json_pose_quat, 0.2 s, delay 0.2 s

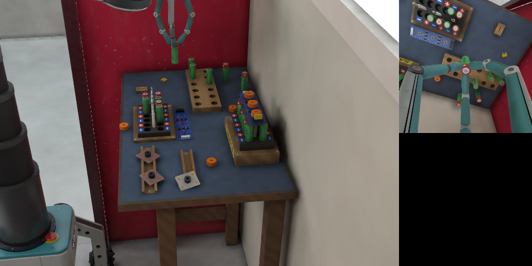R 508 79 201, 1 1 -100, 17 98 1, 13, tips 0 -12 199, 11 7 199, -13 7 199. Camera 410 -1320 804, 10 83 -55, 99 -12 -1
{"arm": {"position": [0.508, 0.079, 0.201], "rotation": [0.003, 0.088, 0.996, 0.006], "gripper": 0.013, "thumb": [0.000, -0.012, 0.199], "index": [0.011, 0.007, 0.199], "middle": [-0.013, 0.007, 0.199]}}

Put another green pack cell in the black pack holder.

{"arm": {"position": [0.435, 0.000, 0.190], "rotation": [0.000, 0.026, 1.000, 0.002], "gripper": 0.000, "thumb": [0.000, -0.005, 0.197], "index": [0.001, 0.001, 0.195], "middle": [-0.002, 0.002, 0.195]}}
